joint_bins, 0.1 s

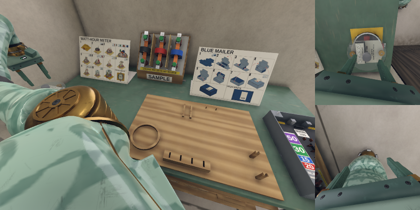R joints 28 23 -116 50 -161 26 -58, 167 -253 440, -1 0 -100, -63 -78 0, 110. L joints 107 132 -67 56 123 -143 -88, -107 767 1073, 1 1 -100, -89 -46 -1, 61. Torso joints 329. Base. Head 58 44. Camera 112 70 1369, 38 61 -69, 85 -52 0

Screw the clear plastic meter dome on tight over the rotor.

128 128 128 128 128 128 128 255 119 137 126 145 145 128 140 173 128 128 128 128 128 128
